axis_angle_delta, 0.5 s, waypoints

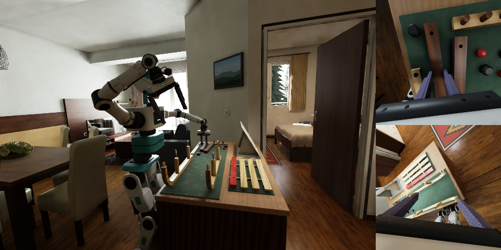R 408 -435 445, 26 32 -91, -60 -69 -42, 128. L 409 504 28, 0 0 -100, 100 -4 0, 34. Base. Camera 666 -1231 504, -23 96 -14, 97 23 -5

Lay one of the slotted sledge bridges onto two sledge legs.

right position: 0.0 0.0 0.0
left position: 0.8 -6.8 6.1; rotation: 0.00 -0.01 -1.00 14.7; gripper: 0.0
base: 0.0 0.0 0.0
